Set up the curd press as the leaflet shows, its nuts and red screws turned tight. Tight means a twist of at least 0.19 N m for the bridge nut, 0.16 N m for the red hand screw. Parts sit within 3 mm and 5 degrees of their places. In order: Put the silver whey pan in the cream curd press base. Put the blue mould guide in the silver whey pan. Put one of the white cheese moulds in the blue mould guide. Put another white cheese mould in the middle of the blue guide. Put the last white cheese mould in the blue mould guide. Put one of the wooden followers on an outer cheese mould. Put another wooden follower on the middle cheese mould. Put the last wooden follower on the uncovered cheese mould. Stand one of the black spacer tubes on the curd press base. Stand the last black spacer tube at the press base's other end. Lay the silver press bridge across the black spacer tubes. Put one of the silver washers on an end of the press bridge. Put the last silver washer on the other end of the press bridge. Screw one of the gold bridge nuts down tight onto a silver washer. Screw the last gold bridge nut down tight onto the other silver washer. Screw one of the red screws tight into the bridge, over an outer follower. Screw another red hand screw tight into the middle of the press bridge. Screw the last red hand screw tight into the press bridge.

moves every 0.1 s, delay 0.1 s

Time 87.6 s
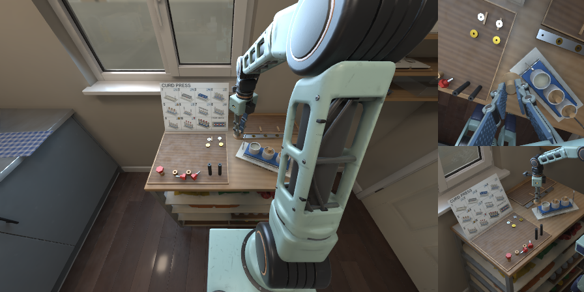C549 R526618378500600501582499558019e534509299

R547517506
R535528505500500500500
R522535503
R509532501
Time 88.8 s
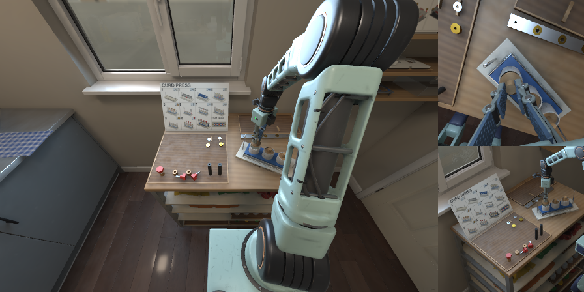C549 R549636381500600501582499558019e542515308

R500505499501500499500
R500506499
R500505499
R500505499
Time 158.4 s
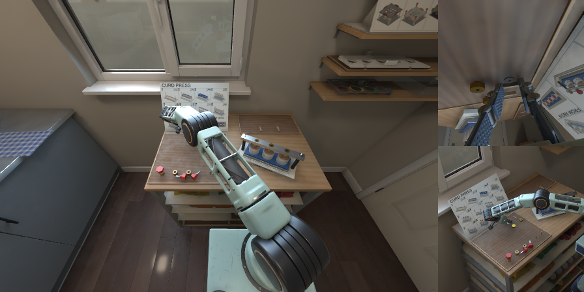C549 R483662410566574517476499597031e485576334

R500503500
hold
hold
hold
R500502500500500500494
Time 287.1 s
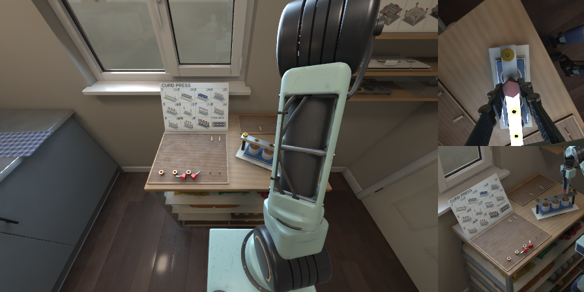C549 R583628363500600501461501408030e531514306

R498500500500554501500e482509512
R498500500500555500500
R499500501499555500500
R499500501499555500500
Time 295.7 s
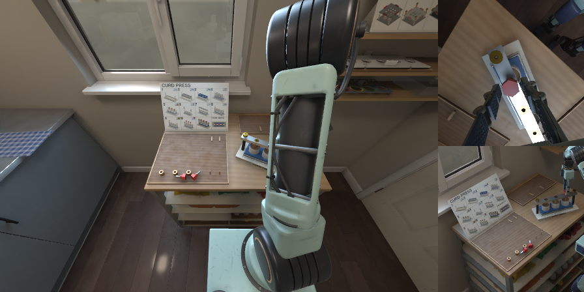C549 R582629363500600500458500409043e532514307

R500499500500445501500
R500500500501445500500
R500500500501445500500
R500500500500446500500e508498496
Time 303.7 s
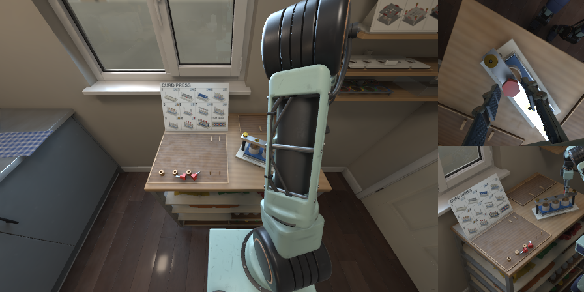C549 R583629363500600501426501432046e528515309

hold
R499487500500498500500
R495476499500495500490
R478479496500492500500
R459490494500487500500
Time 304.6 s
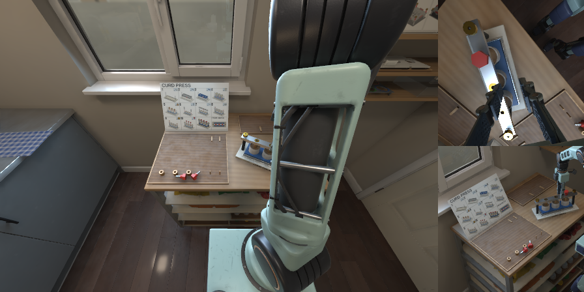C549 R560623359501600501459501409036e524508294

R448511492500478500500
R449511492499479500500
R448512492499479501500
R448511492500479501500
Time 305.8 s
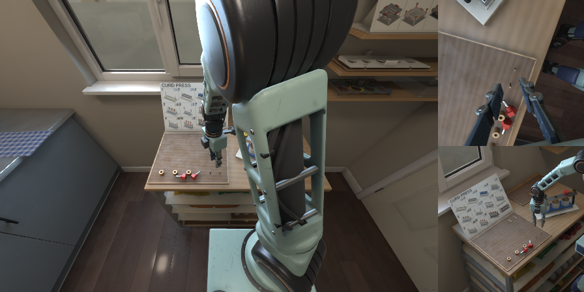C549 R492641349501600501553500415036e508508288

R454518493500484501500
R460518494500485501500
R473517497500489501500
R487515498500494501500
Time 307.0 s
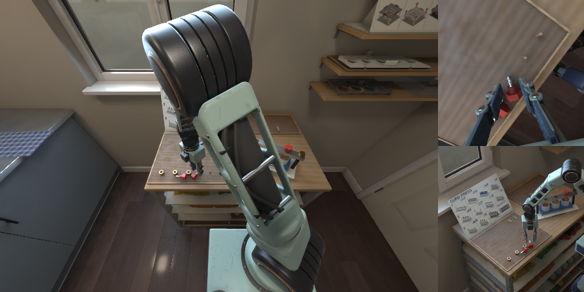C549 R472657347500600500573500431036e493519296

R500517500
R500514500
R500507500
hold
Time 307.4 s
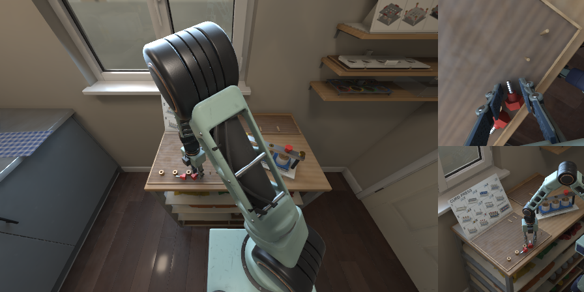C549 R472663347500600500573500431036e491521299

hold
R500500500500500500473
hold
hold
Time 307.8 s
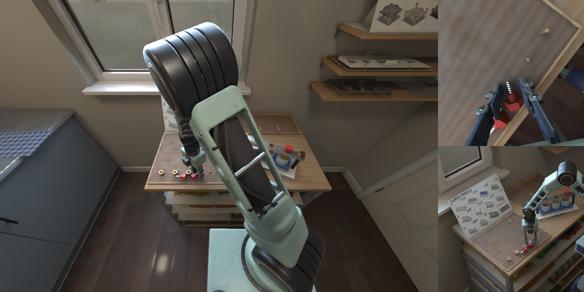C549 R472663346500600500573500431032e491521299

hold
hold
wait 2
R500500500500500500504
hold
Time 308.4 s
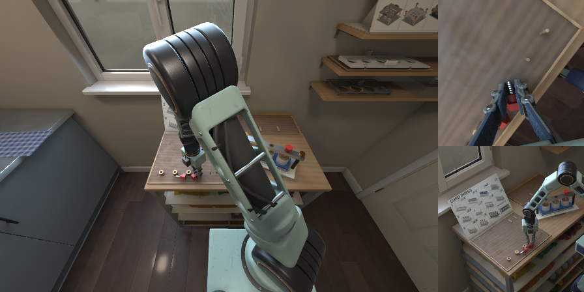C549 R472663346500600500573500431016e491522299

hold
hold
hold
R500488500
R501477502
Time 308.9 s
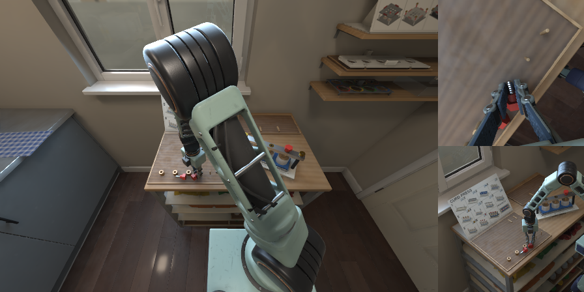C549 R472663346500600500573500431016e491522299

R505473510
R510480521
R513499529
R513519529
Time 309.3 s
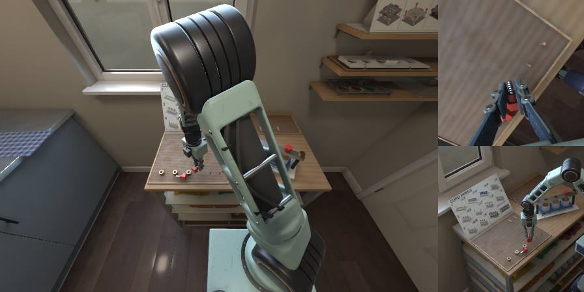C549 R475653353500600501573501431016e495518297

R509524521
R504519510
R502509503
hold
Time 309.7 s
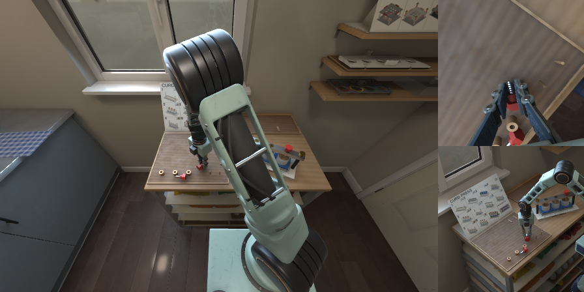C549 R478662360500600500573500431016e494524306

hold
hold
R499500500
R499502500
R500504500
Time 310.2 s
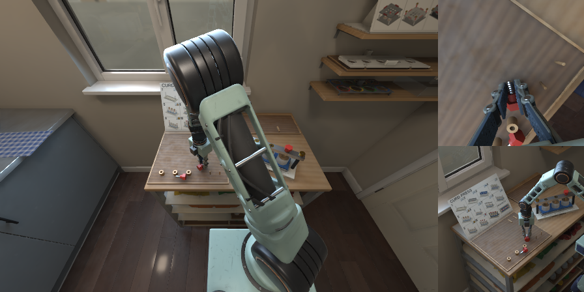C549 R478662360500600501573500431016e494524306

R500505500
R500504500
R500500500
hold
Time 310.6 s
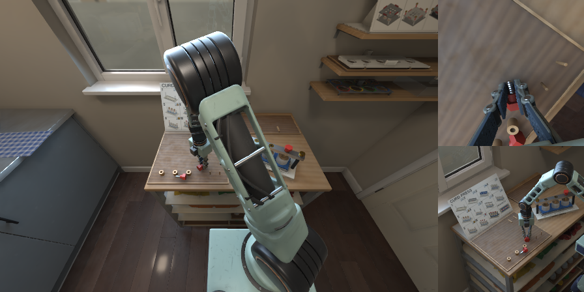C549 R478663361500600501573501431016e494525307

hold
hold
hold
hold
R500500500500500500516
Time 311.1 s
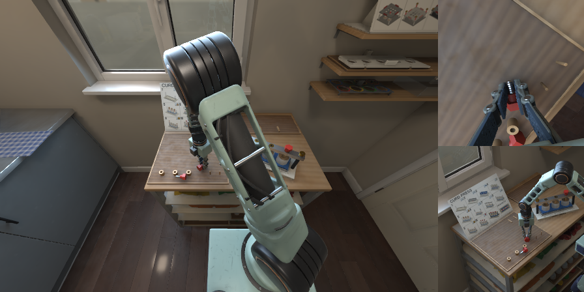C549 R478663360500600501573500431016e494525307

hold
hold
hold
hold
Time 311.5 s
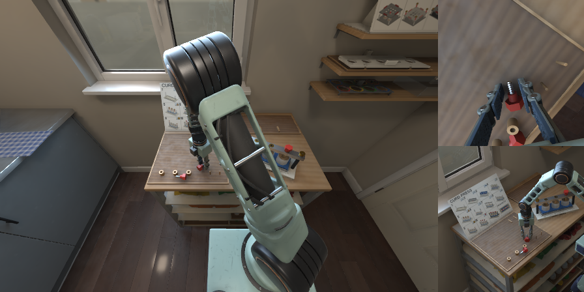C549 R478663360500600501573500431032e494525307

hold
R500488499
R499475499501500499524
R497467497508501492500
R493467492515501485500e479485451
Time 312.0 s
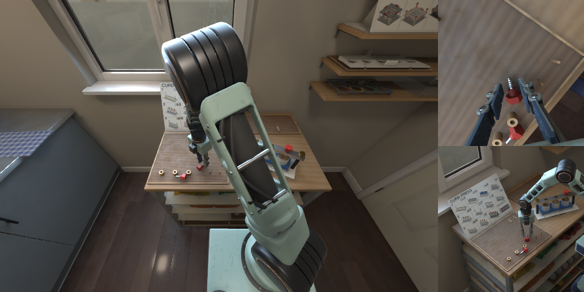C549 R478656360502600503572500431038e495522304

R484476485519501481500e472493448
R479487480520501480500e462505449
R477499478520501480500e451519449
R478506479518501482500
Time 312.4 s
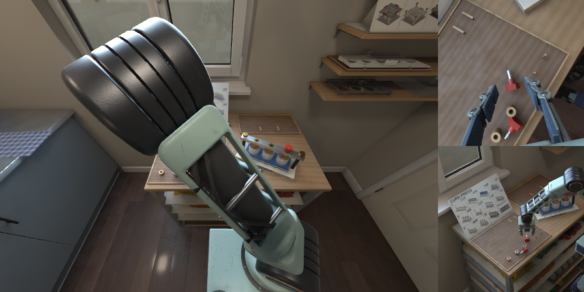C549 R471648353528592528571500430056e483519283

R487511488512500489500
R497512498506500495500
R503508503502500498500
R501503501
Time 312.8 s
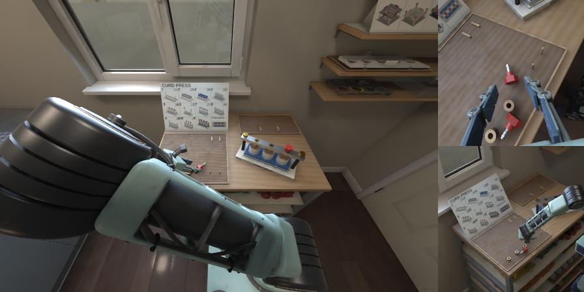C549 R467652349541582541570501429056e468529269

hold
hold
R504510503
R507519507500499500500
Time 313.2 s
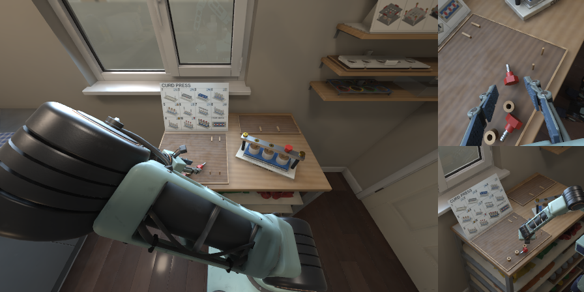C549 R467653349541581541571500429056e467530269

R509521509
R508517508
R505509504
hold
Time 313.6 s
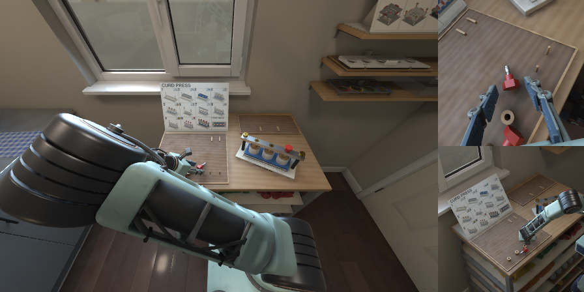C549 R471661352541581542571500430056e463535272

hold
R499500500500500500471
hold
R500500500
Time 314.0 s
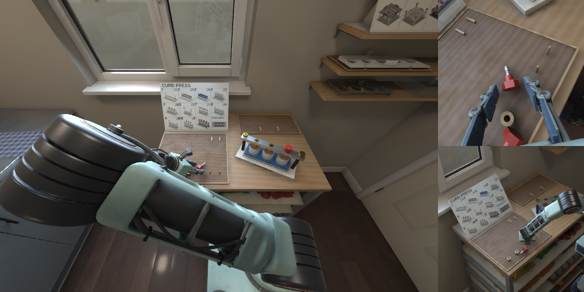C549 R471661352541581542571500430050e463535273

hold
hold
hold
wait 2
R504491501497498499500
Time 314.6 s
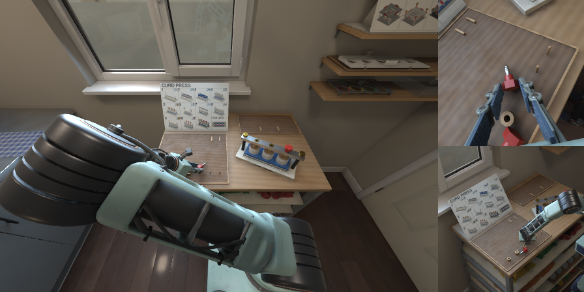C549 R471661352541581542571500430035e463535273

R511481502494495497500
R525474505487491494500
R536471508480487490500
R542469510478485488500
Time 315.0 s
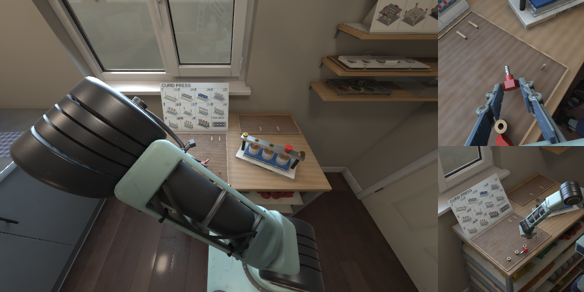C549 R479652354542584535578486439035e470528277

R543470510478485489500
R542472509478485490500
R540473510478484491500
R537476509477484493500
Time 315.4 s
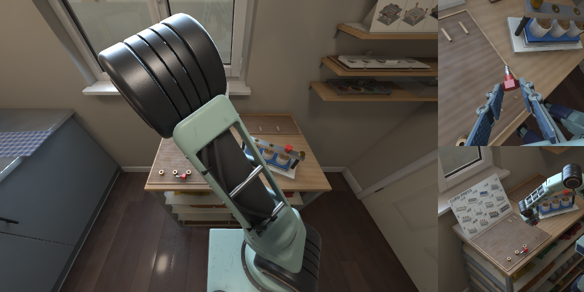C549 R497640358549585517585458468035e487519289

R534479507476484495500
R534479508475484496500
R536478508475484496500
R539478509474484496500
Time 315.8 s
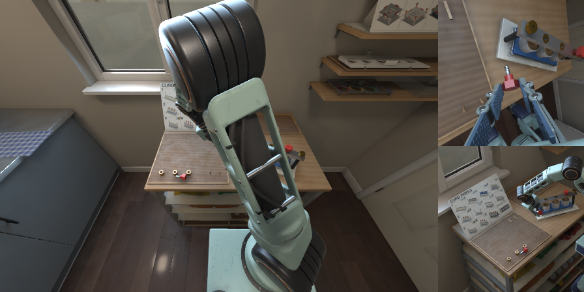C549 R512630362553585499585447507035e498516297

R538480509475484496500
R536482509475484495500
R535485508475483495500
R536487508475484497500
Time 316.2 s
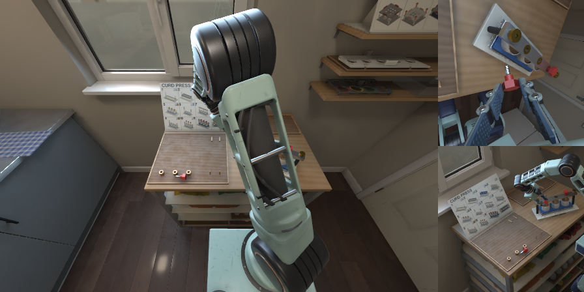C549 R528621365560577481575453546035e504519306

R540489509475486498500
R545492511476487500500
R550494512475488501500
R548498511476489502500
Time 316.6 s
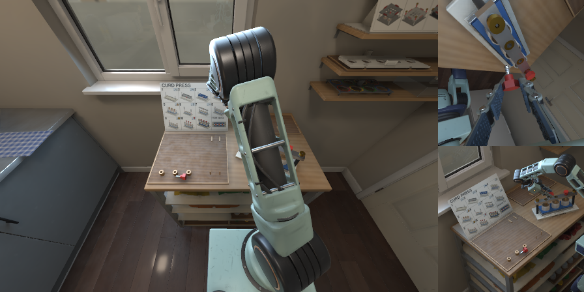C549 R547617370566567467562475574035e509525316

R543502510477489502500
R527508506485492501500
R512511502494496500500
R502508501
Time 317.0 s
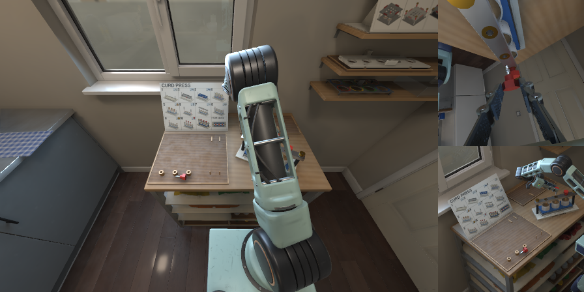C549 R562619373569558458553499585035e515533326

R500503500500500500500
hold
hold
R499501500
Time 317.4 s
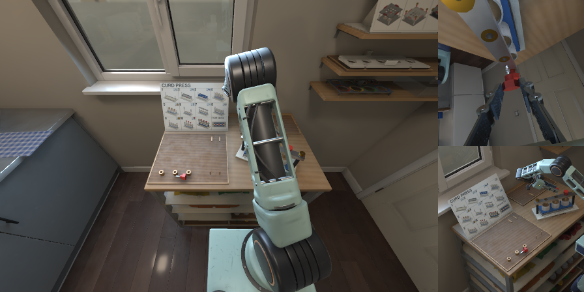C549 R563620373570558458552500585035e515535327

R499503500
R500505500
R500506500501500499500
R499506500
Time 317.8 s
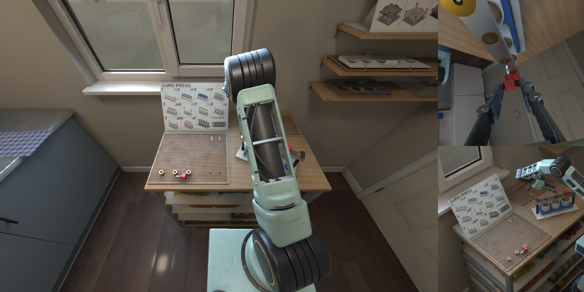C549 R563622373570558458552499585035e515535328

R499505500
R500505499
R500506499
R500506500
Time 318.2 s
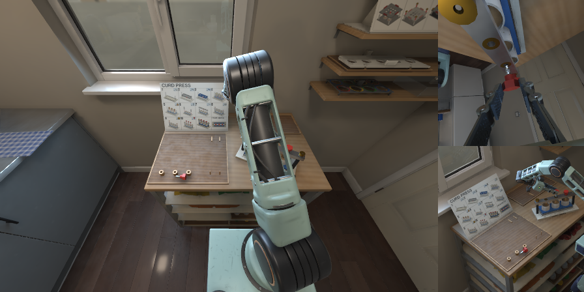C549 R562624373570558458552498585035e515536328

R500500500
hold
R500500500
hold
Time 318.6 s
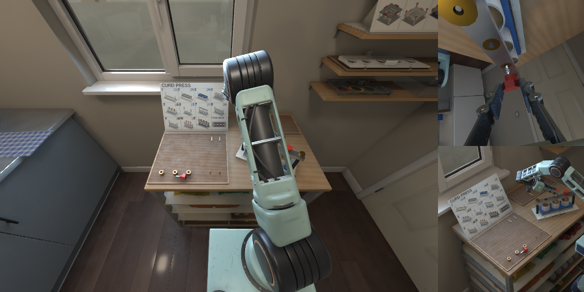C549 R562624373570558458552498585035e514536328

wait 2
R499497501
R499495501
R500495500
hold
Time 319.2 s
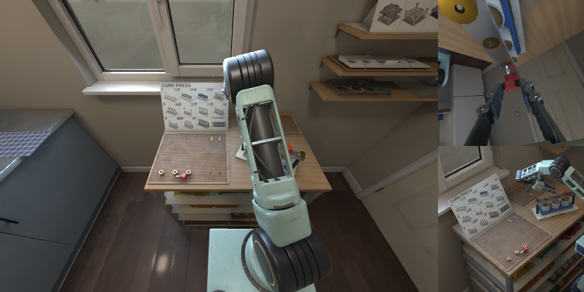C549 R562623373570558458552498585035e515536328

hold
hold
R501501500
R502503500
R502504499499500501500
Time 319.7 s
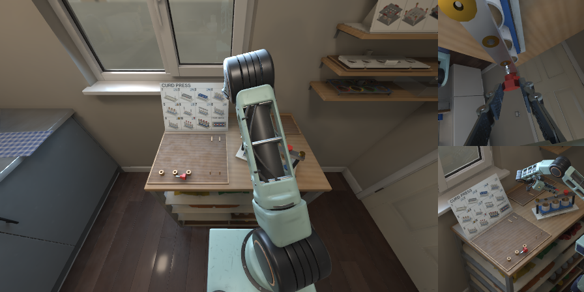C549 R562623373570558458552498585035e515535328

R501505499
R501505500
R500505500
R500500500
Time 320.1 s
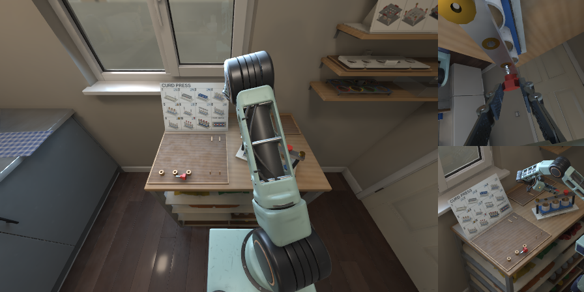C549 R563624373570558458552499585035e515536329

hold
hold
hold
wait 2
R500497500
